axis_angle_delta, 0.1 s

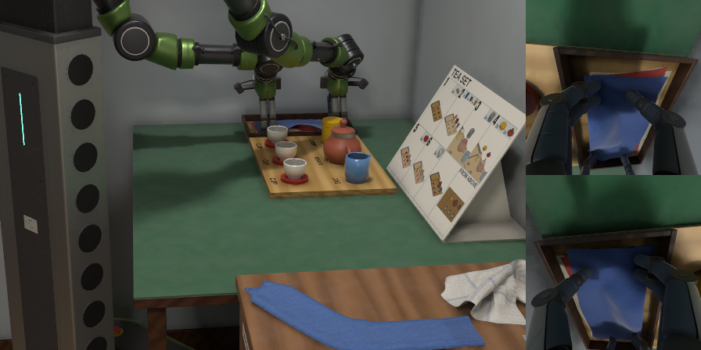R 722 -164 30, 6 6 -100, -67 -74 -9, 59, tips 0 -39 146, 12 37 146, -12 37 147. L 575 -40 33, 12 5 -99, 67 73 12, 35, tips 0 26 146, 12 -26 147, -12 -25 147. Base. Camera -1190 -1477 763, 72 59 -36, 64 -77 2

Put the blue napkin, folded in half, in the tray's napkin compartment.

right position: 0.0 0.0 0.5; gripper: 6.0; thumb: 0.0 0.0 0.0; index: 0.0 0.1 0.0; middle: 0.0 0.0 0.0
left position: 0.0 0.0 0.9; rotation: 0.50 -0.75 0.43 0.1; gripper: 4.1; thumb: 0.0 0.2 0.0; index: 0.0 -0.8 0.1; middle: 0.0 -0.1 0.0
base: 0.0 0.0 0.0
